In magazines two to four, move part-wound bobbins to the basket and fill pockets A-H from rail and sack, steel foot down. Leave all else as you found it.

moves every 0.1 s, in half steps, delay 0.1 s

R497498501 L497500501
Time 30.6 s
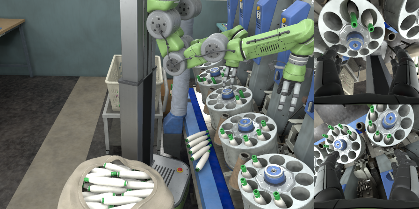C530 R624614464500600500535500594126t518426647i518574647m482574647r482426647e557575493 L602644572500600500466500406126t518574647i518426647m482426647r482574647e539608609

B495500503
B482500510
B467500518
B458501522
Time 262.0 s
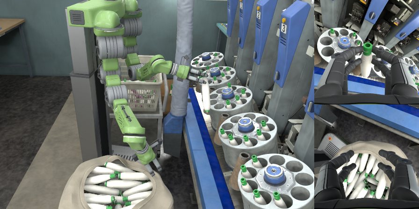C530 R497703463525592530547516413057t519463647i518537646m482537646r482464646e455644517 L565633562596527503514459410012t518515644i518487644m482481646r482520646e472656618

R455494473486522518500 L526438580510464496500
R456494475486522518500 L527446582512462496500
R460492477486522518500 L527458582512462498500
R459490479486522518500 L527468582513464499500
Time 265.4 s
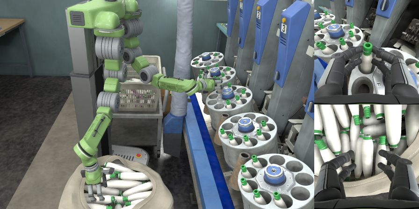C530 R442732450515599501503501400057t519463647i518537646m482537646r482464646e443658525 L596664605575516564566477428012t518515644i518487644m482481646r482520646e490658615

hold
R504532502t500503500i500497500m500497500r500502501e500498496 Lt500494498i500510497m500517494r500482493e500486500
R508562501498500499500t500505500i500495500m500495500r500505501e501510492 Lt500498499i500504499m500506498r500494498e500484500
R508560501 Lt500501500i500499500m500499500r500501500
R505544504t500505500i500495500m500499501r500505500 Lt500501500m500499500r500501500
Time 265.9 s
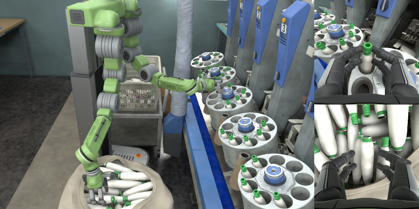C530 R444741450515599500503500400050t519467647i518533646m482526645r482467647e444659523 L596664605575516564566477428014t518517645i518486645m482480646r482521647e490656615

R504526502t500504499i500495499m500500501r500505499 Lt500501500i500498500m500498500r500501500
Rt500507498i500491498m500496500r500509498 Lt500502500i500498500m500498500r500502500
Rt500501500i500499500m500506502r500501500 Lt500505500i500493500m500496500r500505500
Rm500507503 Lt500506501i500492501m500496500r500504500
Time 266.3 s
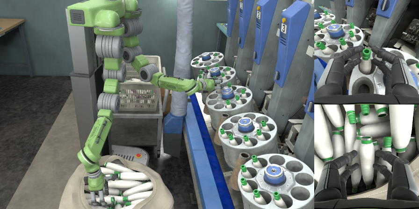C530 R444742449514599497502497400037t519473646i518526645m482523644r482474646e444660524 L596664606575516564566477428020t518519645i518483645m482477646r482523647e490656615

Rm500509503 Lt500506501i500492501
Rm500510503 Lt500504501i500494501
Rm500510503 L499498497
Rm500510503 L498498495i500498501
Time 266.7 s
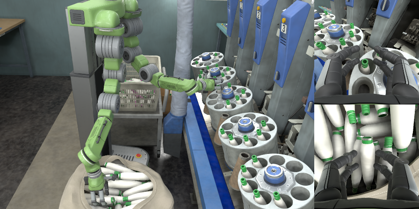C530 R444743449514599497503497400042t519471647i518529646m482526645r482471647e444660524 L597664606575516564566477428034t518525646i518475646m482475647r482526647e490656615

Rm500511503
Rm500510503
Rm500510503
Rm500510502
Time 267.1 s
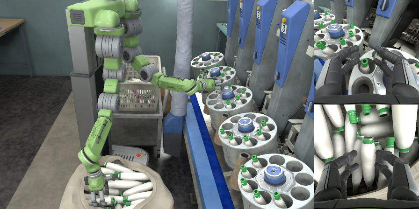C530 R444743450514599497502497400043t519471647i518530646m482529647r482471647e444660524 L596664605575516564566477428035t518525646i518474647m482474647r482526647e490656614

Rt500504500m500503501r500503500
Rt500509500m500500499r500509500
Rt500502500i500497500m500496499r500503500
Rt500503498i500491498m500490497r500507498
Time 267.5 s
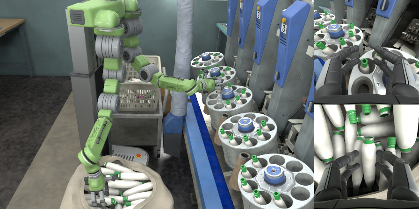C530 R444743449514599498503497400037t519477647i518530646m482528647r482476647e444660524 L596664605575516564566477428035t518525646i518474647m482474647r482526647e490656614

hold
Rt500506498i500489498m500489498r500508498
Ri500492499
Rr500505499
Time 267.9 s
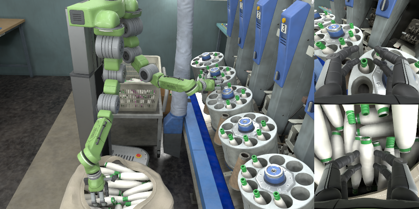C530 R444743449514599498503498400030t519478645i518524646m482523646r482480645e444660523 L596664605575516564566477428035t518525646i518474647m482474647r482526647e490656614

hold
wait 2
R498504506503500499500t500503500i500495499m500493499r500504499
R499500502500500500500t500501500i500498500m500497500r500501500
R502506501t500499500i500501500m500501500r500499500
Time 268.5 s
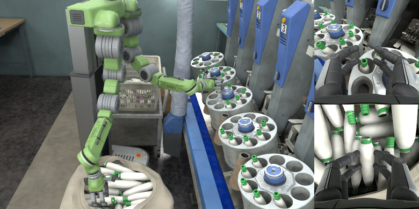C530 R444743449515599497503497400030t519478646i518524646m482523646r482479646e444660524 L596664605575516564566477428035t518525646i518474647m482474647r482526647e490656614

R502516501i500501500m500502500r500499500
R501522503t500498500i500502500m500503500r500498500
R503528503t500498500i500503500m500505500r500498500
Rt500496500i500505500m500507501r500496500
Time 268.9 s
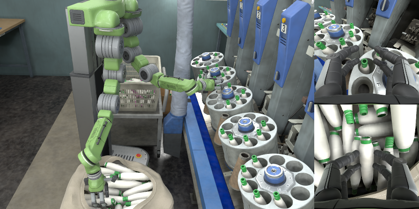C530 R444744448514599495502495400034t519476646i518525646m482523645r482477646e444660524 L596664605575516564566477428035t518525646i518474647m482474647r482526647e490656614

R502524505t500496500i500503500m500509501
Rt500498500m500509502
Rm500510502
Rm500511502
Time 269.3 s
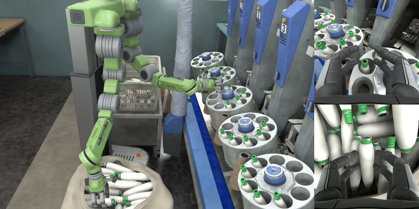C530 R444745448513599494502494400041t519472646i518529646m482524645r482474646e444661524 L596664605575516564566477428035t518525646i518474647m482474647r482526647e490656614

Rt500504501i500495501m500506503r500503501
Rt500510501i500490501m500504502
Ri500490501m500504502r500504501
Rt499500500i500500499r500505500
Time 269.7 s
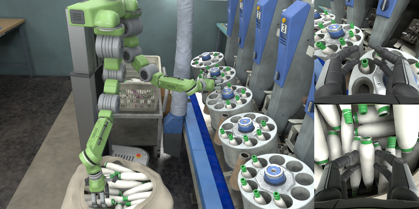C530 R444745448513599494502494400033t519476647i518525648m482525645r482476647e444661524 L596664605575516564566477428035t518525646i518474647m482474647r482526647e490656614

Rr500506500
Rt500510497i500486496m500494499r500510497
Rt500515495i500479494m500487497r500516494
Rt500509498i500487497m500494499r500508497
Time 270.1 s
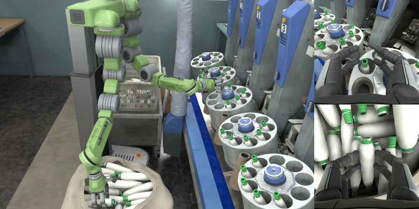C530 R444745448513599495502494400032t518477647i518525647m482524645r482478647e444661524 L596664605575516564566477428035t518525646i518474647m482474647r482526647e490656614

Rt500508498
hold
L498498499
hold
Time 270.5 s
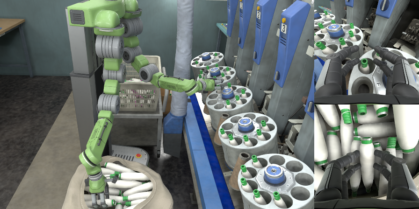C530 R445745448514599495503495400031t518478647i518525647m482524645r482478647e444661524 L596664605575516564566477428035t518525646i518474647m482474647r482526647e490656614

hold
hold
hold
hold
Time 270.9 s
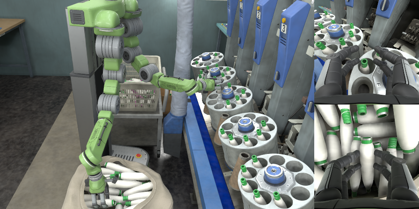C530 R445746448514599495503495400031t518478647i518525647m482524645r482478647e444661524 L597664605575516564566477428035t518525646i518474647m482474647r482526647e490656614

R498504504503500499500t500504499i500494499m500497500r500504499 L478458495502502496500t500506501i500494500m500494500r500506500
R499492502500500500500t500501500i500499500m500500499r500500501 L455422488501504492500t500510501i500491500m500491500r500509500
R495470502t500499500i500501500m500501500r500499500 L432442472498508484500
R490446502t500498500i500502500m500502500r500498500 L415486459497512477500t500505500m500495500
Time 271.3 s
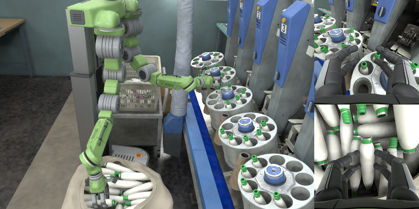C530 R445744448513599495503495400032t518477647i518525647m482524645r482478647e444660525 L590654603578513562562474426048t518532647i518469647m482469647r482532647e484657617

R491436505500500500500t500495500i500504500m500504501r500495500 L413524453497514475500
R494434504t500490500i500509500m500511501r500490500 L418546451497514477500
R501436503501500503500t500487500i500511500m500514501r500487500 L420558454498516480500
R511438500503500503500m500511501 L420564454497516481500
